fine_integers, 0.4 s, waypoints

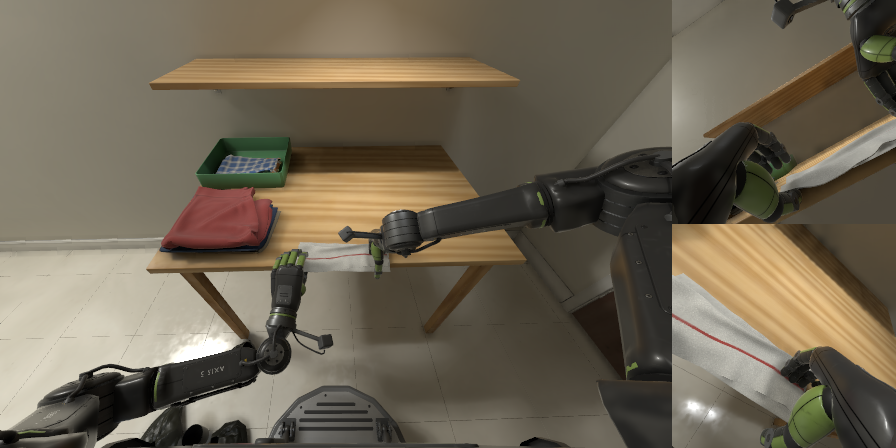R 453 -108 22, -15 0 -99, 99 -2 -15, 69, tips 15 5 125, 22 89 125, 4 88 125, -13 88 121, -28 91 109. L 445 86 24, 87 -13 -47, -47 -2 -88, 34, tips 15 -22 124, 21 -71 125, 4 -71 125, -13 -70 122, -28 -77 110. Base. Head 0 46. Camera 102 0 533, 70 0 -72, 0 -100 0
45281,-10841,2226,-21693,-21187,1582,6852,1501,491,12470,2178,8877,12454,431,8809,12540,-1277,8817,12141,-2804,9070,10869,44505,8602,2373,-15461,16364,-10671,3429,1539,-2152,12439,2063,-7111,12500,408,-7050,12507,-1272,-6961,12197,-2768,-7671,10957,0,0,0,-12,8001

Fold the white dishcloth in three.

45234,-10814,2043,-21640,-21148,1634,6872,1509,502,12473,2074,8765,12556,456,8925,12600,-1273,8823,12137,-2793,9093,10910,44249,8625,1874,-15468,16370,-10674,2174,1546,-2779,12443,2061,-6454,12501,409,-6230,12510,-1272,-5970,12200,-2773,-7037,10957,-1,2,0,-12,8006
